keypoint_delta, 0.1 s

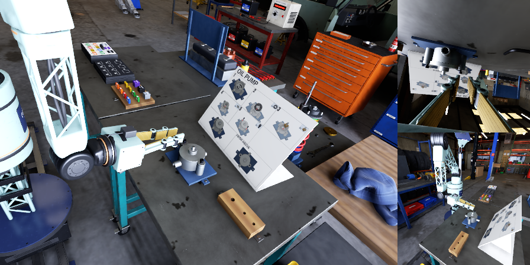R -3 534 662, 74 19 65, -67 3 75, 27. Base. Camera 631, 10 61 79, 99 -16 0

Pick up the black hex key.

R499505493478499531467501520 B500500500
